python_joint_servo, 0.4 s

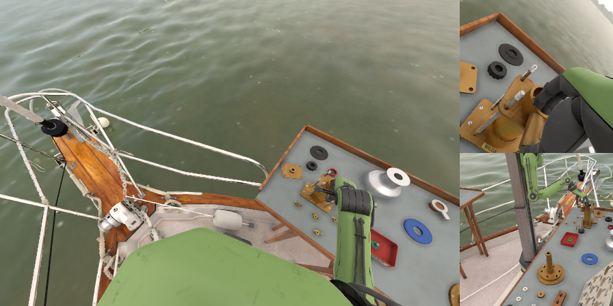R joints -4 22 121 -82 26, 450 -293 160, 1 -11 -99, 94 -33 4, 45, tips 15 16 124, 23 77 126, 7 77 126, -10 44 55. Torso joints 920. Base. Camera 117 24 772, 52 19 -83, 34 -94 0
arm.servo_j([-0.064, 0.378, 2.109, -1.438, 0.453])
arm.gripper.move(0.045)
arm.move_thumb(0.015, 0.016, 0.124)
arm.move_index(0.023, 0.077, 0.126)
arm.move_middle(0.007, 0.077, 0.126)
arm.move_ring(-0.010, 0.044, 0.055)
torso.move(0.920)
base.move(0.000, 0.000, 0.000)

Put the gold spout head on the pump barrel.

arm.servo_j([-0.066, 0.381, 2.108, -1.438, 0.459])
arm.gripper.move(0.046)
arm.move_thumb(0.015, 0.015, 0.124)
arm.move_index(0.023, 0.078, 0.126)
arm.move_middle(0.007, 0.079, 0.126)
